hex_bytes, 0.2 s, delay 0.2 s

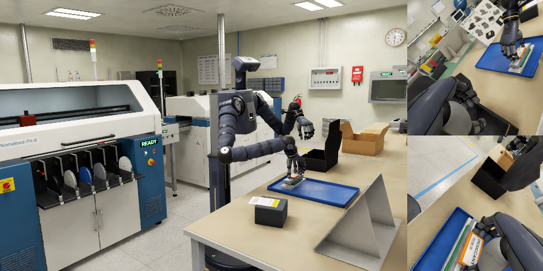R 462 520 1527, -1 100 0, 67 1 74, 61, tips 15 5 124, 21 81 125, 4 82 125, -13 81 122, -28 77 109. L 606 379 1802, 4 99 -13, -28 13 95, 30, tips 15 -24 124, 21 -69 125, 4 -70 125, -12 -69 122, -28 -72 109. Base. Camera 1428, -1 19 98, 100 3 0

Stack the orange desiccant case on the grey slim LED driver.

8008008008008008003938007CD80080085D8007FF8588008008518008008597FA800800800800800800B03800800800800800800800800800800800800800800800800800800
